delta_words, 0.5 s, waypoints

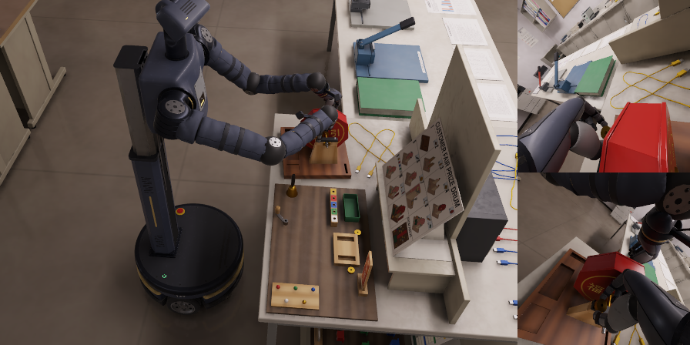R 268 1358 1497, 0 100 0, 11 0 99, 11, tips 15 27 125, 15 63 126, 7 44 74, -10 40 66, -22 39 59. L 332 1357 1646, -1 100 0, -76 -1 -65, 11, tips 15 -28 125, 15 -64 126, 6 -44 74, -10 -40 66, -21 -39 60. Base. Camera 1535, 1 73 69, 100 -2 0

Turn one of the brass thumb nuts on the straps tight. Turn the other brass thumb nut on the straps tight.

R right 1 down 1 near 1 cw 28 close 11t501514496i502487495m500500495r500500495l501501497 L right 0 cw 28 close 11t500485496i502514495m500500495r500500495l501500495
